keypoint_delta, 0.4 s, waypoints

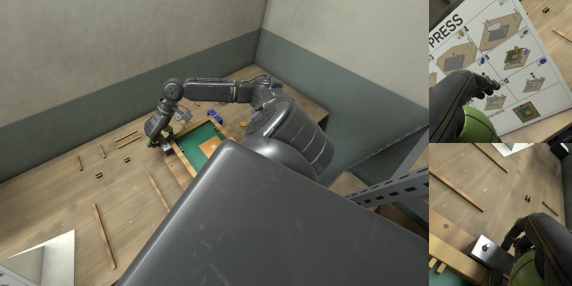R -204 529 338, -1 100 -2, -79 -2 -62, 16, tips 17 25 107, 17 67 108, 6 45 63, -10 42 56, -22 41 51. L -454 414 -202, 1 100 0, 54 0 -84, 96, tips 15 12 123, 21 -106 124, 4 -106 125, -13 -107 122, -28 -104 102. Base. Head -57 57. Camera 1383, 0 84 54, 100 0 0

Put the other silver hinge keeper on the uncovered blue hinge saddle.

R499496499506500505498500499t499496500i500506500m500499505r500499504l500499503 L499501500502499499501499499 B500500500 E500499
